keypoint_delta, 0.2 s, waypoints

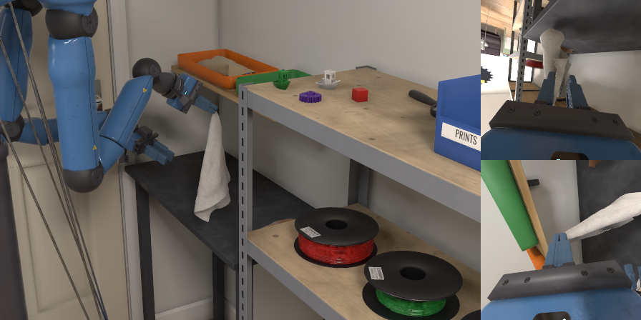R -83 553 1830, 72 56 42, -48 83 -28, 1. L -225 740 1932, 81 38 -45, 49 0 87, 26. Base. Camera 899, 0 36 93, 100 0 0

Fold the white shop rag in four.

R500500500498503499502496501 L500500500 B500500500
